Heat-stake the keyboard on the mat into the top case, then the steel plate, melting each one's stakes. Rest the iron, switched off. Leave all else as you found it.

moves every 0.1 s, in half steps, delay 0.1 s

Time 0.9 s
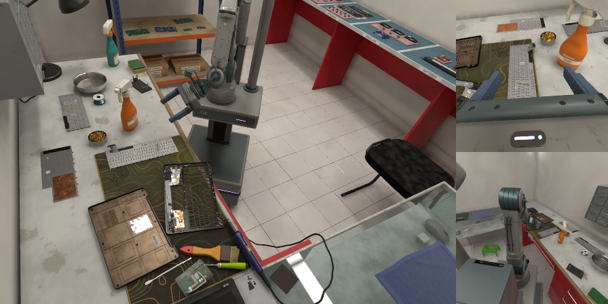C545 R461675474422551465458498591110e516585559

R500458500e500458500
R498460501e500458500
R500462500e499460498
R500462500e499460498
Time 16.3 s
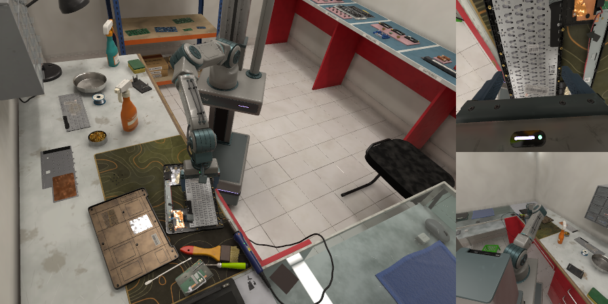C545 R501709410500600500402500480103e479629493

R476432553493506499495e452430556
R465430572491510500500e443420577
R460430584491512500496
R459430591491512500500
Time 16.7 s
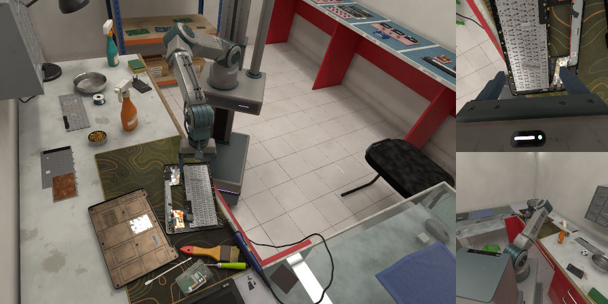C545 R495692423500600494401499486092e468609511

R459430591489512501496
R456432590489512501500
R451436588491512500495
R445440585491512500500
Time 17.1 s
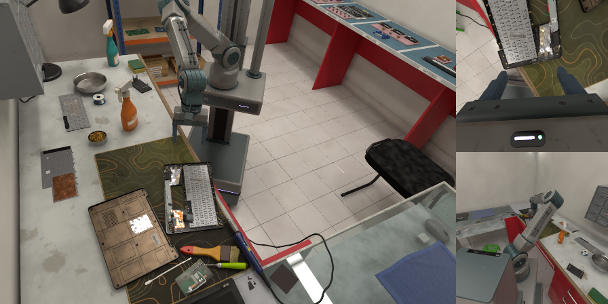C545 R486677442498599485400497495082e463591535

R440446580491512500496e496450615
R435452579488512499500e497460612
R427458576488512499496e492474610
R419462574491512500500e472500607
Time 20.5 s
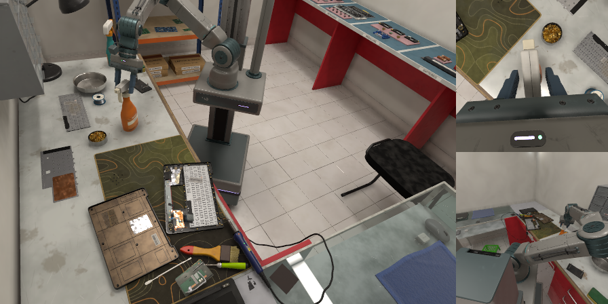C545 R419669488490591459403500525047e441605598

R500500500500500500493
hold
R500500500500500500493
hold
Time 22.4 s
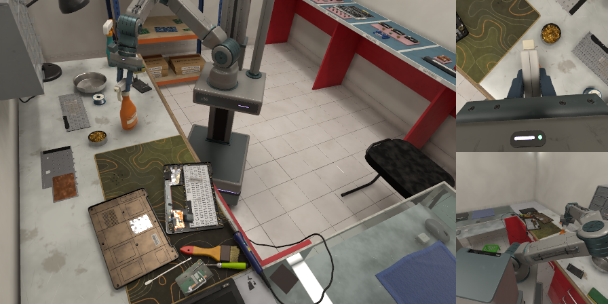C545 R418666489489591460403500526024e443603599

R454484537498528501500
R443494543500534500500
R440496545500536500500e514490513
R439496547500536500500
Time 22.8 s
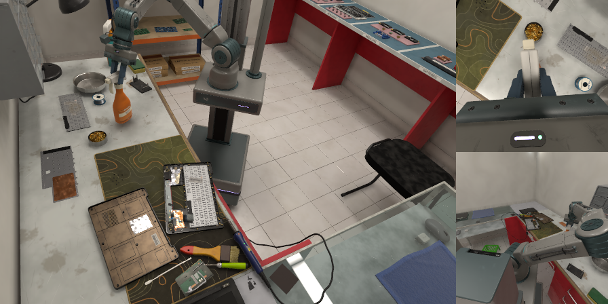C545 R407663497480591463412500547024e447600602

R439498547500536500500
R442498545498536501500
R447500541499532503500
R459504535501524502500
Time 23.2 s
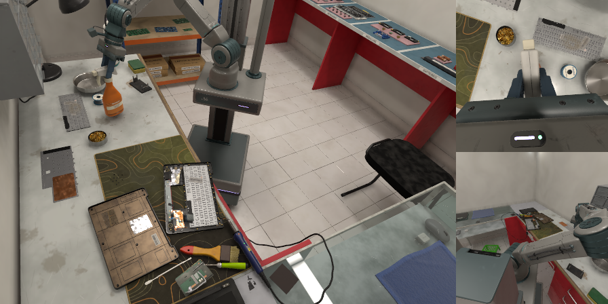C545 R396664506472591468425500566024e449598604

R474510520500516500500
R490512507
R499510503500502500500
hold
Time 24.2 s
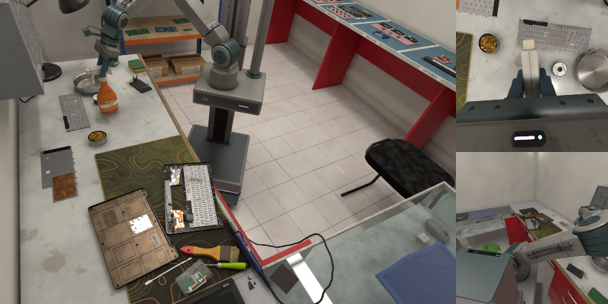C545 R389667511468591472434500575024e449598603

R500504500
R500504500
R503504501
hold
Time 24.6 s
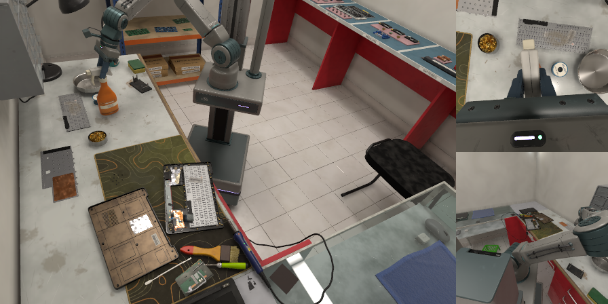C545 R389669511468590472434500575024e449598603

hold
R500500500
hold
hold
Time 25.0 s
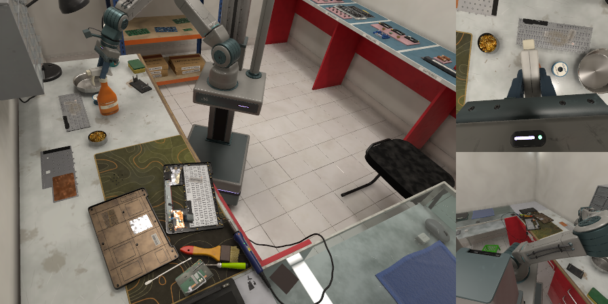C545 R389669511468591472434500575024e449598603

R500502500500500500510
R500502500500500500506
R500502500500500500514
hold
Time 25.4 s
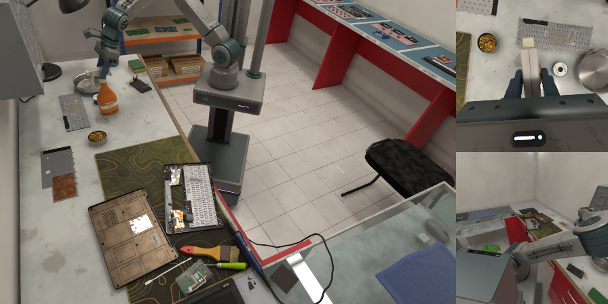C545 R389669511468591472434500575049e449598603

hold
hold
R500498500
R503492501
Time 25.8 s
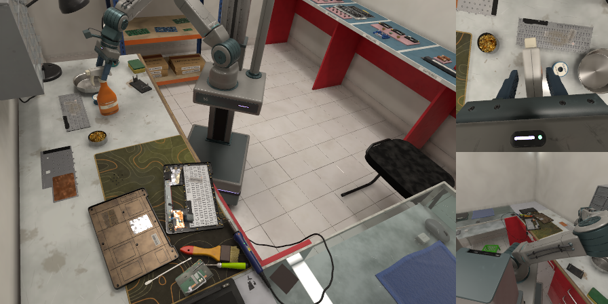C545 R389669511468591472434500575049e449598603

R505484504500500500506
R509470509
R512458510500500500506
R515452508e517486511
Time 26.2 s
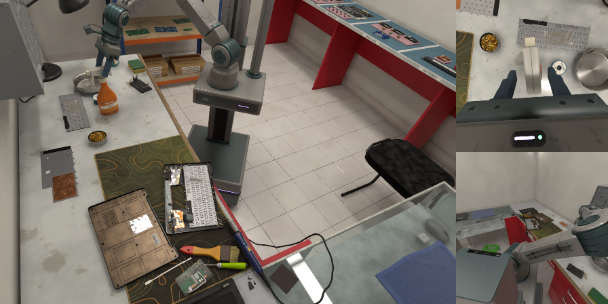C545 R391663512468590472434500575061e452596605

R518450504500500500510
R520450492
R521452480502500499504
R517464480
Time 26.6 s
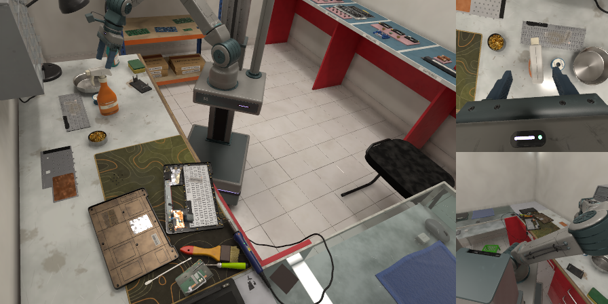C545 R395652511468591472434500575075e455592604

R511478486
R505490493
hold
hold
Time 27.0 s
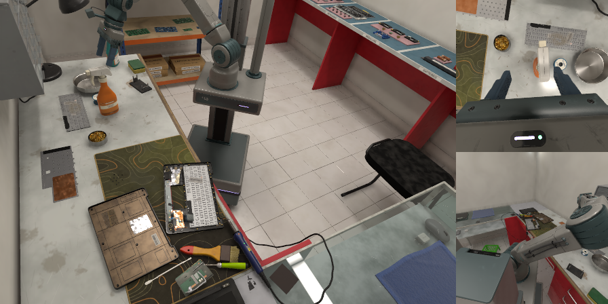C545 R397649509468591473434500575075e456590603

hold
R502502486498504501500
R504506469498510501505
R509514439500520500500
R512520415500526500504e485488411
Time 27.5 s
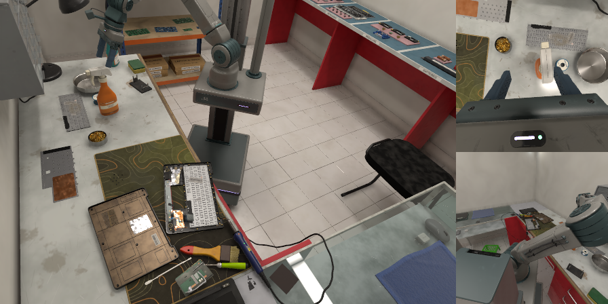C545 R397650506467591473437500578081e456590600

R512526401500530500500e483496396
R509530403498532501504e483504394
R506540411498530501500e480516400
R501552423498526501503e476526411
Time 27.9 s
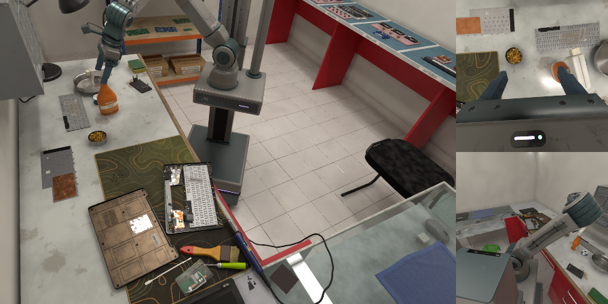C545 R399656486463591481455500590089e452589579

R492566437498522501500e475536421
R488578446500520500500e472542429
R482590457500516500500e470548437
R478596466498514501504e472552445
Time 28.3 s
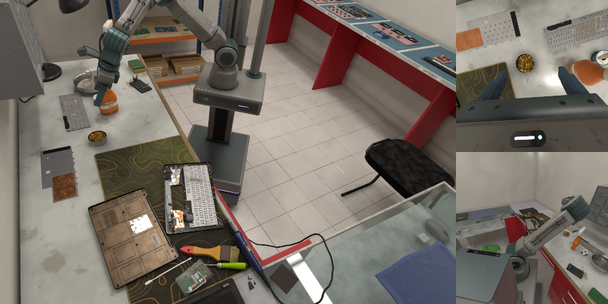C545 R398670471460591488472500596092e447596560

R476596472498512501500e473556451
R479588473498510501500e477554456
R485566481500508500500e484542465
R492540488500506500500e491526478
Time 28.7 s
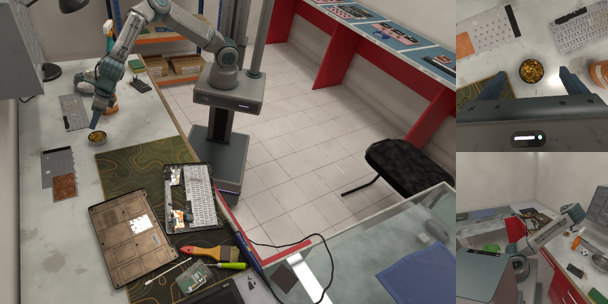C545 R393693464459591492482500598096e440610548

R495516496e495512491
hold
hold
hold
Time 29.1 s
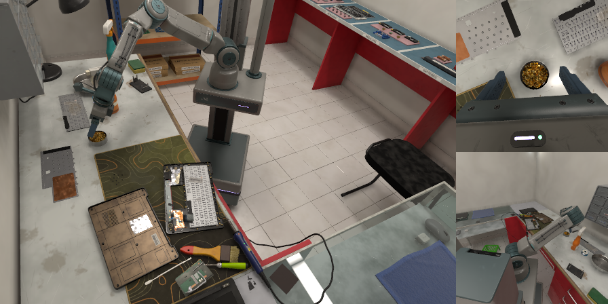C545 R392696463459591493484500599096e439612547

hold
hold
R502508499
R503520501500500500497
R502536504
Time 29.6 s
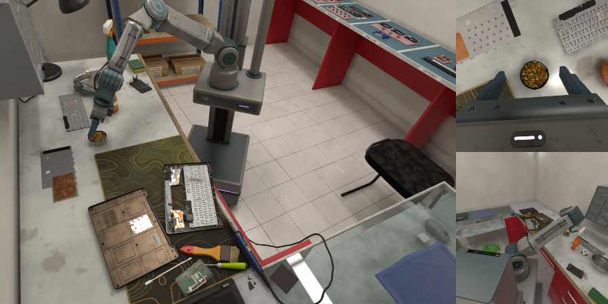C545 R393698463459591493484500599096e439612546

R501548506500500500496
R502550504
R503546501e490522494
R501538502e491520496
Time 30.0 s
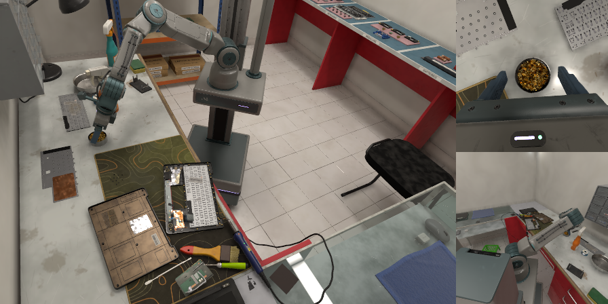C545 R393709464459591493484500599090e437616545

R500534500e493518495
R500522500e495514496
R500514500500500500497
R500506500500500500497
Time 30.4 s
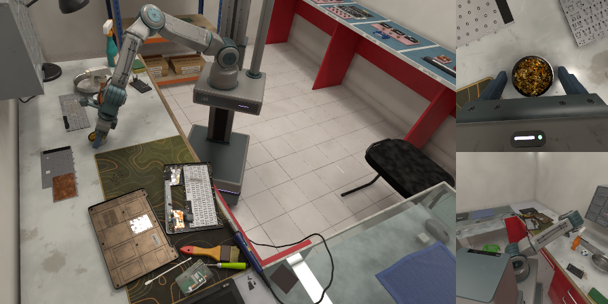C545 R393714464459591493484500599088e436619544

R500502500
hold
hold
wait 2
R500500500500500500496
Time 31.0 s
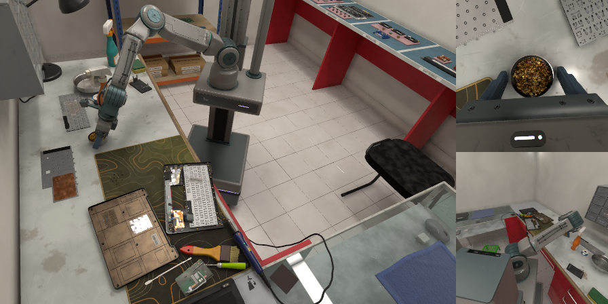C545 R393714464459591493484500599087e436620544

hold
R500500500500500500496
hold
R500498500500500500496
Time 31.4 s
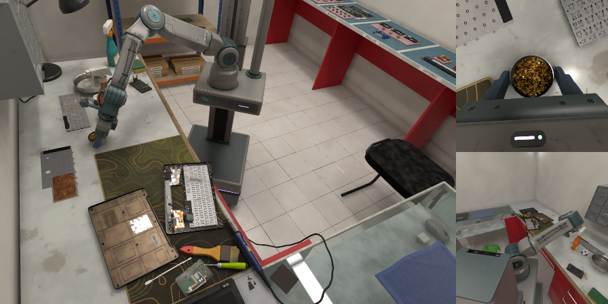C545 R393714464459591493484500599079e436620544

hold
R500500500500500500496
hold
R500500500500500500496
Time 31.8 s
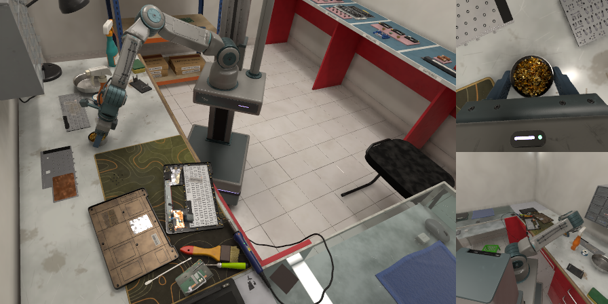C545 R393714464459591493484500599071e436619544

hold
R502500499500500500496
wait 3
R500492500
R500482500
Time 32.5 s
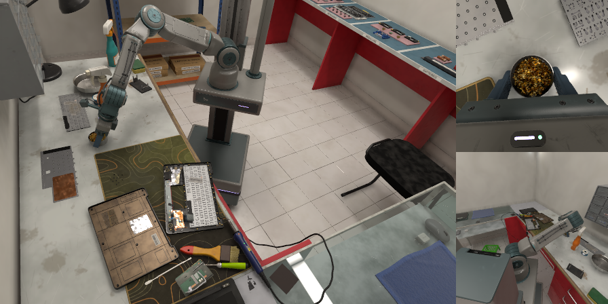C545 R393714464459591493484500599069e436619544

R506470499
R516462496
R536468486
R560482476e516482483
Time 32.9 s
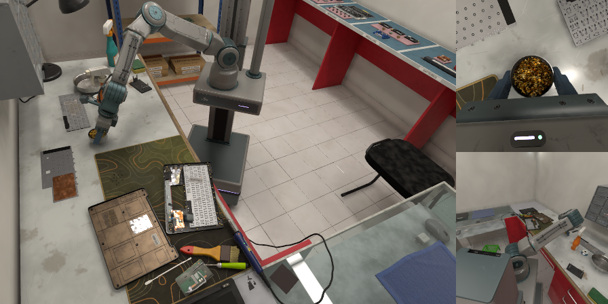C545 R395708463459591493484500599069e439615544

R577494467e518486475
R585498465e521488467
R590500465e525488465
R590500465e527490461
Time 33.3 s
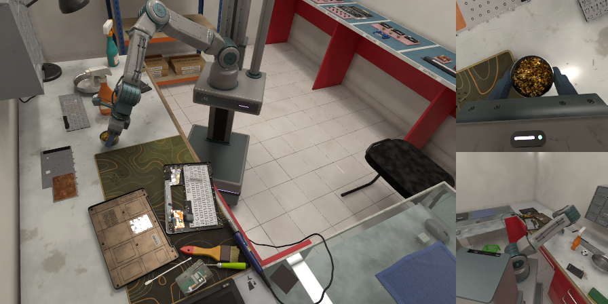C545 R413706456459591493484500599069e443612537

R588502466e526494459
R584502466e526498459
R571508472e522502464
R554512479e517506471
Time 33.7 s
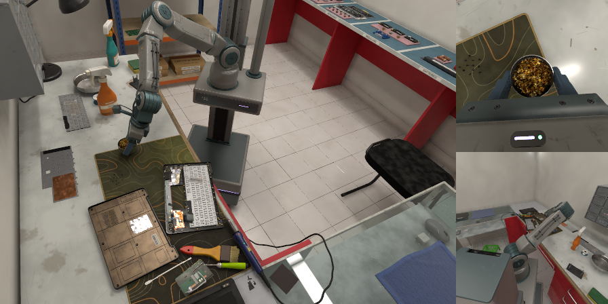C545 R431707448459591493484500599069e449611529

R529518487e508510480
R513522495e501512488
R504518498
R500512500
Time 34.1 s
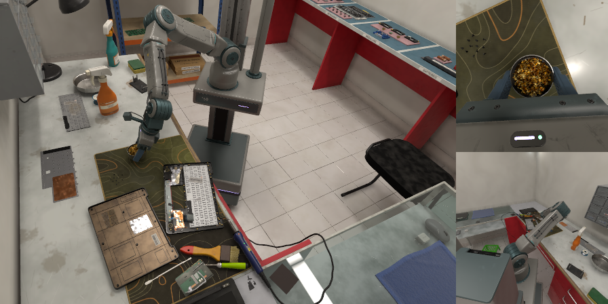C545 R437711446459591493484500599069e450613526

hold
hold
hold
R500502500
R500504500
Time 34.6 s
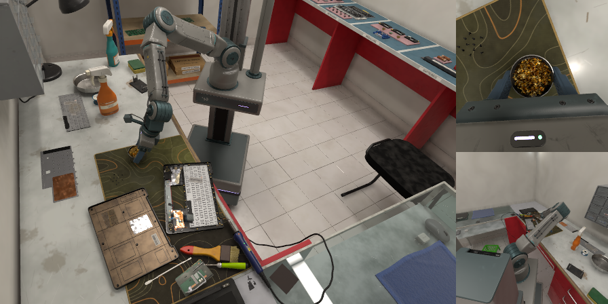C545 R437712446459591493484500599069e450614525

R500506500
R500506500
hold
hold
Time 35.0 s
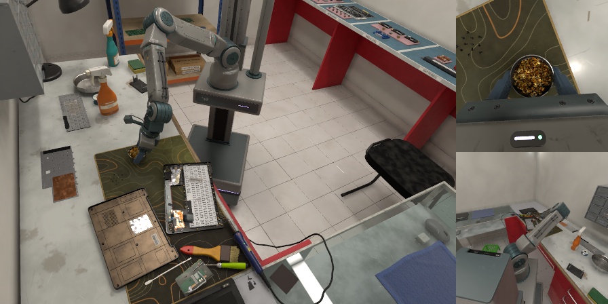C545 R437713446459591493484500599069e450614525

R500502500498500501510
hold
hold
hold
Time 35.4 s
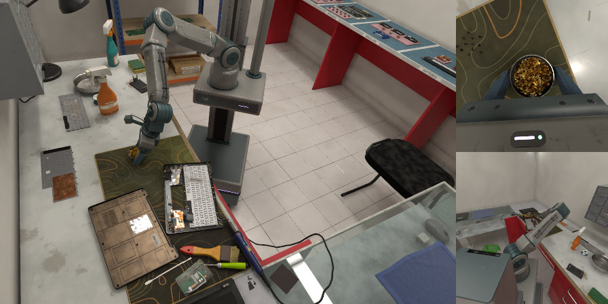C545 R437714446458591493484501599079e450614525

R500500500500500500512
hold
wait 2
R500494500
R500486500
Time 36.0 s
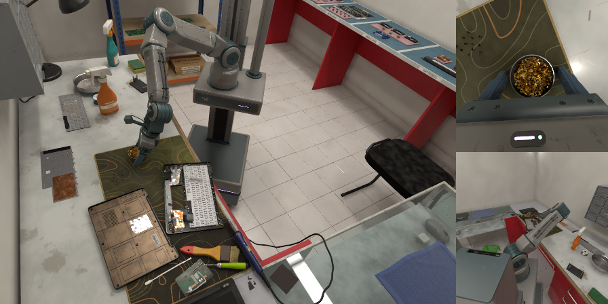C545 R437714446458591493484501599091e450614525

R503470501
R504450503
R510434506500500500488e510466520
R520428512e512462523
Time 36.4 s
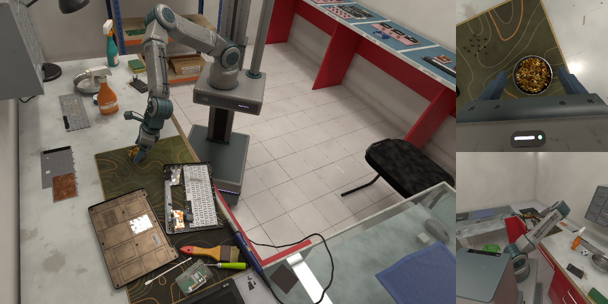C545 R437707446458591493484501599091e451610527

R533424517502500499483e520452526
R543420523e528446528
R549422524501500502485e532446531
R547426525e531450529
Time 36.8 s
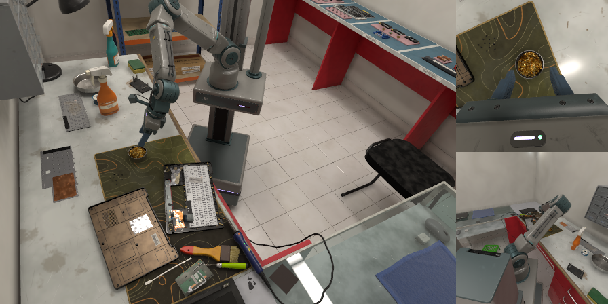C545 R445688450458591493484500599048e457597535

R537440519500500500494
R525460514
R514478506
hold
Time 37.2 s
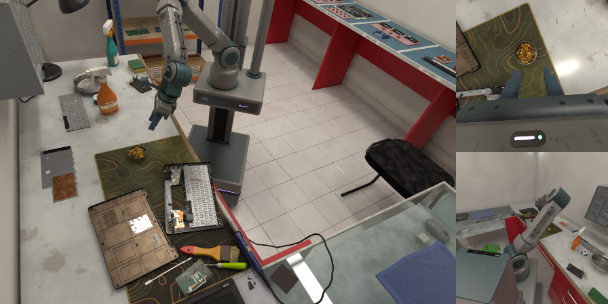C545 R452677454458590493484500599040e461591539

hold
hold
R501502502
R505508506501504497500
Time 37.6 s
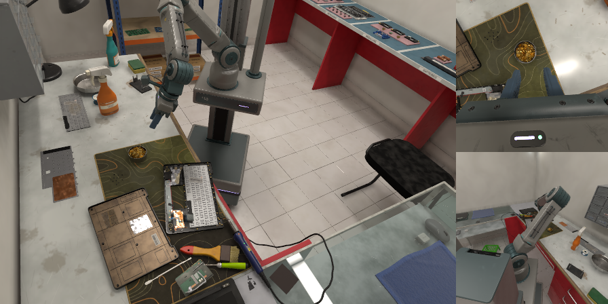C545 R453676454458591493484500599040e461590539

R514518513501508493500e512492498
R523530522502512490500e525482496
R531536534502520486500e534476496
R534542543500528482500e540472499
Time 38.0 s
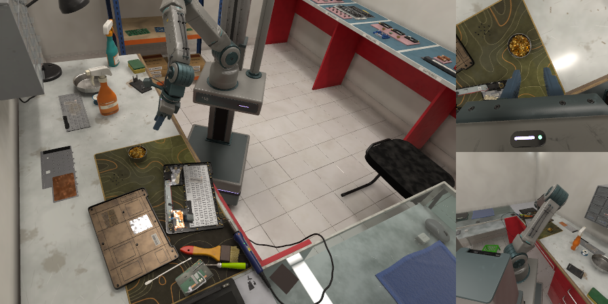C545 R457682459465593498494500600040e466587538

R533542551496538479500e548468502
R532538553493548479500e555464506
R528532553489556479500e558464508
R519522551483564480500e560462516
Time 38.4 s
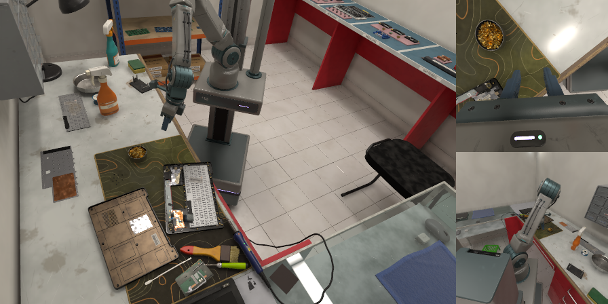C545 R464691470479598503528503596040e478580539

R509508543477572482500e561462522
R498496535472578485500e561466527
R485486528469580487500e558468533
R475474522463578490500e555470537
